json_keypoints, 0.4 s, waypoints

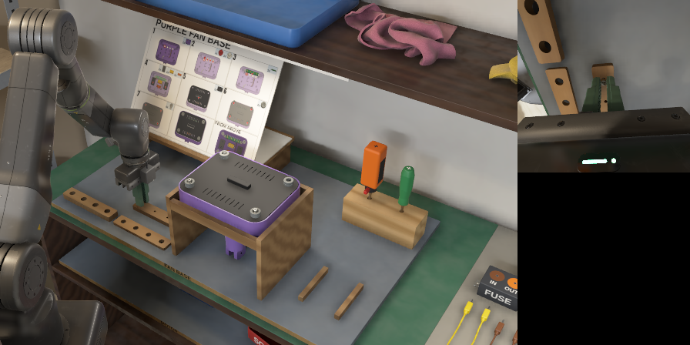R 546 -147 827, 0 0 -100, 82 -57 0, 8. Camera -757 -458 1908, 79 1 -61, 1 -100 -1
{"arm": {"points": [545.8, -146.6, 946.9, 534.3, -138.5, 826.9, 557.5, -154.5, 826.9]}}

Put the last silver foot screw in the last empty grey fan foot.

{"arm": {"points": [545.8, -146.6, 952.9, 535.6, -139.4, 832.9, 556.2, -153.6, 832.9]}}
